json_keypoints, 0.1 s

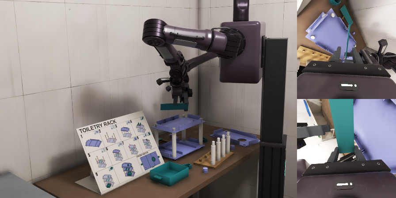R 349 -103 267, -35 74 -57, 24 -52 -82, 49. L 393 -39 309, 24 -52 -82, 35 -74 57, 36. Base. Camera -183 1642 685, 39 -90 -20, -92 -39 -3
{"right": {"points": [390.9, -192.2, 335.7, 341.0, -85.3, 295.0, 357.3, -121.2, 238.7]}, "left": {"points": [364.0, 23.0, 407.3, 402.8, -59.9, 324.9, 383.4, -18.6, 293.0]}, "base": [0.0, 0.0, 0.000]}

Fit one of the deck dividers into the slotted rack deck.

{"right": {"points": [390.9, -192.6, 335.7, 342.3, -88.2, 290.9, 356.3, -119.0, 242.7]}, "left": {"points": [366.3, 16.5, 398.8, 405.1, -66.3, 316.3, 385.7, -25.0, 284.4]}, "base": [-0.1, 0.0, 0.001]}
